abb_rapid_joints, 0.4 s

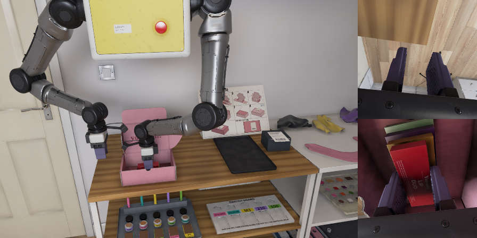R joints -13 1 -54 83 -10 -74 -40, 140 36 56, 0 0 -100, 99 11 0, 35. L joints 28 47 -125 127 1 -74 29, 39 207 177, 0 0 -100, -99 -10 0, 30. Torso joints 740. Base. Camera -875 -98 677, 93 -1 -37, -2 -100 -3
T_ROB_R: MoveAbsJ [-12.9,1.5,-54.0,82.5,-10.2,-74.1,-40.0], vmax, fine, tool0;
T_ROB_R: g_MoveTo 35.2;
T_ROB_L: MoveAbsJ [28.4,46.7,-124.8,127.3,1.2,-74.4,28.7], vmax, fine, tool0;
T_ROB_L: g_MoveTo 30.3;
Set_torso [740.4];
Set_base [0.0,0.0,0.0];

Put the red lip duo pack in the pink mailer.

T_ROB_R: MoveAbsJ [-12.7,1.3,-54.0,81.8,-10.1,-73.5,-39.9], vmax, fine, tool0;
T_ROB_R: g_MoveTo 47.7;
T_ROB_L: MoveAbsJ [28.4,46.7,-124.8,127.3,1.3,-74.4,28.7], vmax, fine, tool0;
Set_base [0.0,-0.2,0.0];
